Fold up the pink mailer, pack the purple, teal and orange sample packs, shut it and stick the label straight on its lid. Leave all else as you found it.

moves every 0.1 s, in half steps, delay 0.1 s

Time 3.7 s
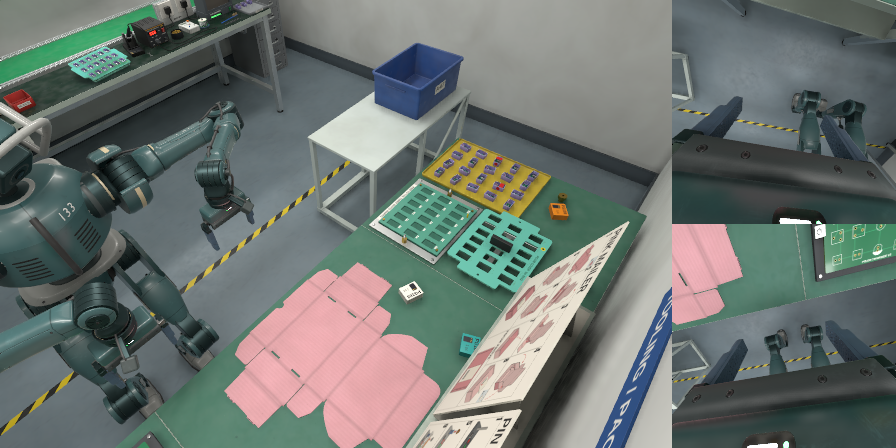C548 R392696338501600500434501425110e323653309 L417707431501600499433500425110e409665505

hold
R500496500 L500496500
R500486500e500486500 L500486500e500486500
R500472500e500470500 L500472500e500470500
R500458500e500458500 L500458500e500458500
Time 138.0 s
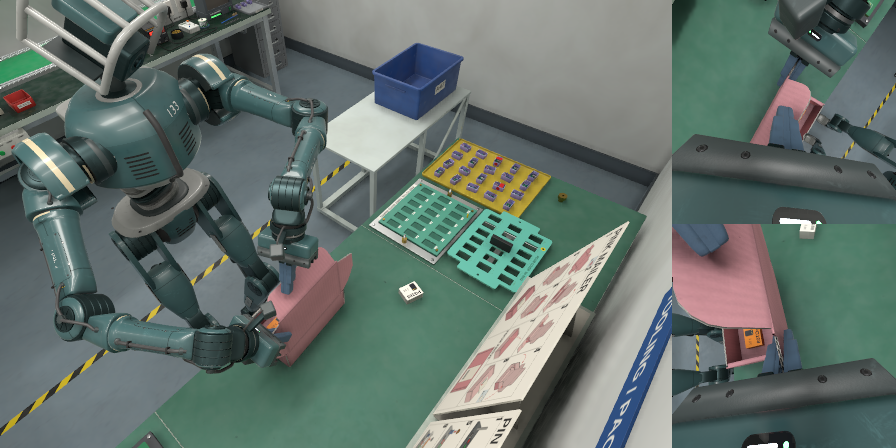C548 R461703354542576549577498436003e366671349 L463679366488592464406501535000e475639460

L481548516
L488552509
L498556501
L508556493
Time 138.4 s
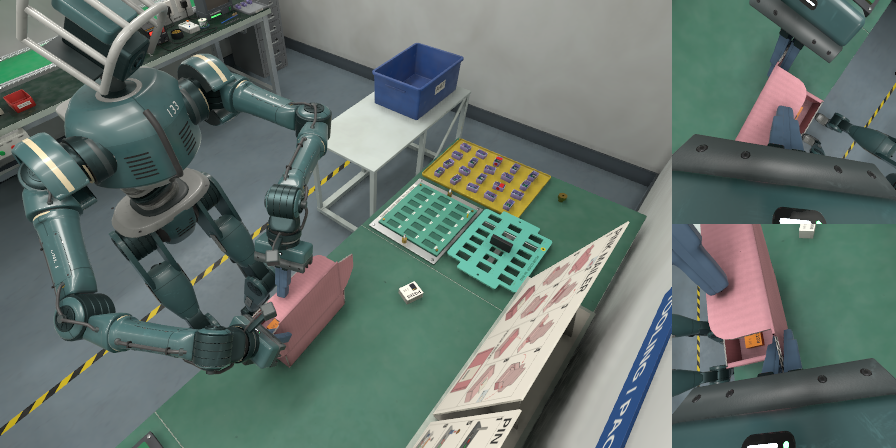C548 R461703354542576549576499435003e366671350 L460687369488592464406501535000e476644463

R500498496501504502500 L516554485
L521546481
L516530485
L505512496
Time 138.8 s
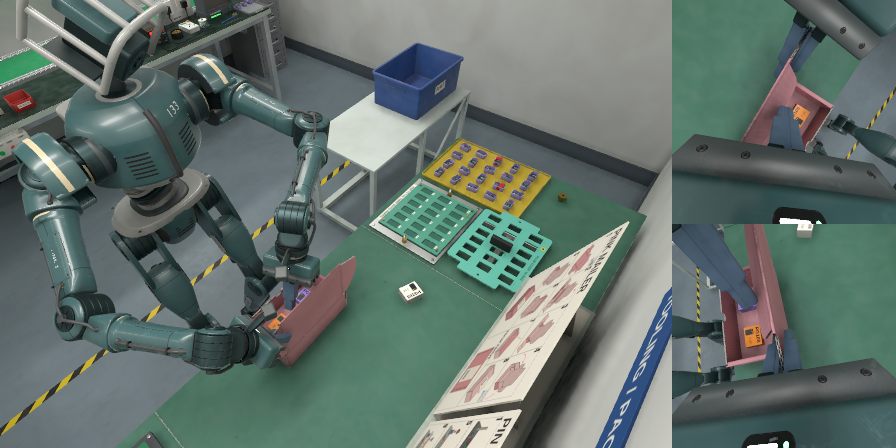C548 R461703354543576548575500434002e366671349 L463696366487592464406500535000e474648461

L489484511e507484508
L478458521
L486436520
L502430516500500500535
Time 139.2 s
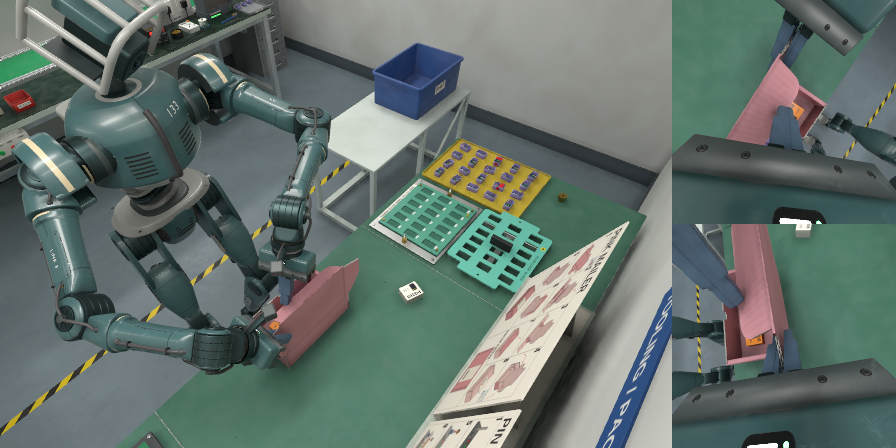C548 R461703354543577548575500434002e366671349 L460691369487593465406500535000e476646462

R500502500 L530438527
L555452547
L573472566493506503500
R501500502500500500518 L581490576488512507500e536516593
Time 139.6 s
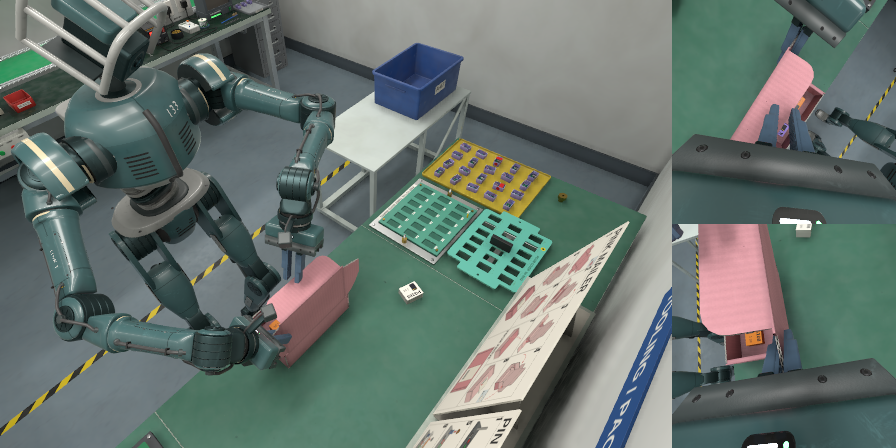C548 R461703354543577548575500434002e366671349 L467679376487592464407500536020e479641468

L584500579485516510500e530520600
R497500499 L584500577484518508500
R486496486 L583506575484518508500
R475492475 L584514568482520509500
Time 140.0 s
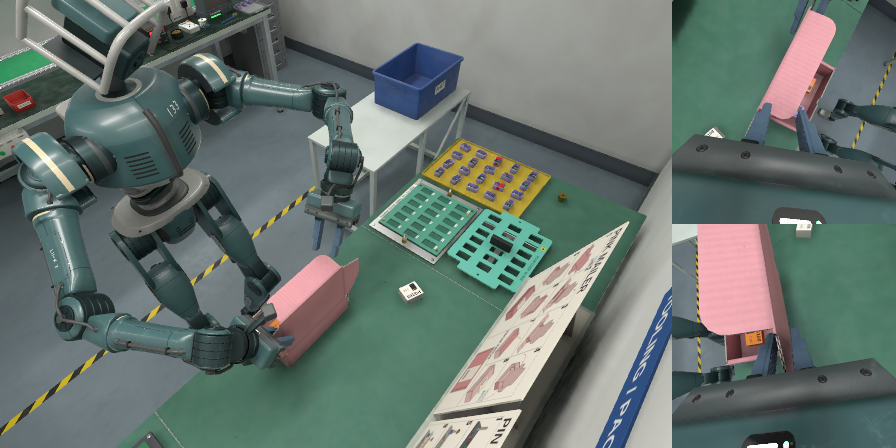C548 R461703353543577548575500434020e366671349 L485679393477587456411500546035e485644488

R471488469 L582534545481528512500
R471490469 L577552522480534514500
R480494476 L549544505485526510500
L520520501
